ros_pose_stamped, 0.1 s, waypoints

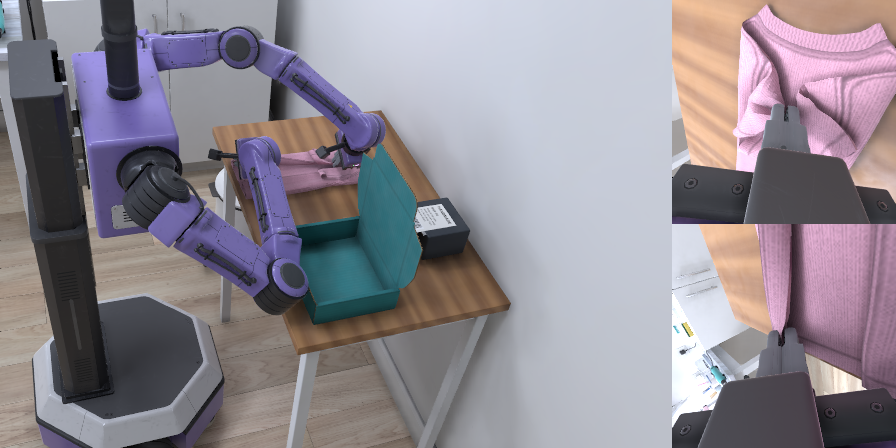R 325 97 28, 1 76 -65, -1 -65 -76, 4. L 571 49 27, 0 53 -85, -1 -85 -53, 2. Base. Camera -65 -1279 1151, 33 66 -67, 93 -33 13
right_pose: {position: {x: 0.3252, y: 0.0970, z: 0.0284}, orientation: {x: -0.907, y: 0.006, z: -0.001, w: 0.420}}
right_gripper: {position: 0.0041}
left_pose: {position: {x: 0.5710, y: 0.0494, z: 0.0266}, orientation: {x: -0.961, y: 0.004, z: 0.003, w: 0.276}}
left_gripper: {position: 0.0020}
base: {forward: 0.0000, left: 0.0000, turn_left: 0.000}

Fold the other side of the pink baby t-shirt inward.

right_pose: {position: {x: 0.3250, y: 0.0977, z: 0.0293}, orientation: {x: -0.909, y: 0.006, z: -0.002, w: 0.416}}
right_gripper: {position: 0.0062}
left_pose: {position: {x: 0.5710, y: 0.0496, z: 0.0266}, orientation: {x: -0.962, y: 0.003, z: 0.003, w: 0.273}}
left_gripper: {position: 0.0044}
base: {forward: 0.0000, left: 0.0000, turn_left: -0.001}
